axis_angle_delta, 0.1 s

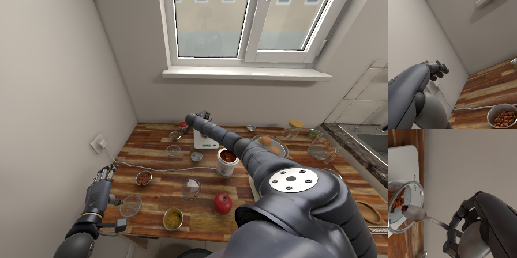R 604 -553 140, -33 -77 -55, 93 -37 -3, 0, tips 18 35 106, 19 53 108, 7 45 65, -10 42 58, -22 41 53. L 497 44 173, 54 -37 -76, -73 24 -64, 96, tips 15 23 117, 21 -117 117, 4 -117 118, -13 -118 115, -27 -112 97. Base. Head -37 41. Camera 118 -51 681, 60 -45 -66, -60 -80 0

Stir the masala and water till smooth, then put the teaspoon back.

right position: 0.0 0.0 0.0; thumb: 0.0 0.4 -0.2; index: 0.0 -0.3 -0.2; middle: 0.0 0.0 0.0; ring: 0.0 0.0 0.1; little: 0.0 0.0 0.0
left position: 0.0 0.0 0.0; thumb: -0.1 0.0 0.0; index: 0.0 -0.1 -0.1; middle: 0.0 0.0 0.0; little: -0.1 -0.2 -0.2
base: 0.0 0.0 0.0
